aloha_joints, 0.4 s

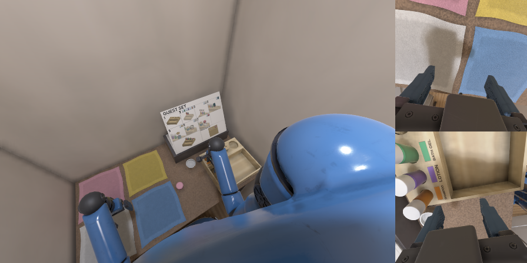R joints 15 -8 118 0 -110 74, 370 -294 141, 0 -1 -100, -100 -1 0, 67. L joints 4 -8 119 0 -111 -4, 377 237 147, 0 0 -100, 1 -100 0, 94. Torso joints 810. Base. Camera 96 -37 911, 55 -31 -77, -49 -87 0
[0.068, -0.134, 2.075, -0.003, -1.941, -0.062, 1.00, 0.261, -0.134, 2.056, -0.006, -1.916, 1.300, 0.72, 0.810, 0.000, 0.000, 0.000]

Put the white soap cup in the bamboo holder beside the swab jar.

[0.068, -0.133, 2.074, -0.002, -1.940, -0.062, 1.00, 0.043, -0.068, 1.941, -0.001, -1.870, 1.519, 0.81, 0.810, 0.000, 0.000, 0.000]
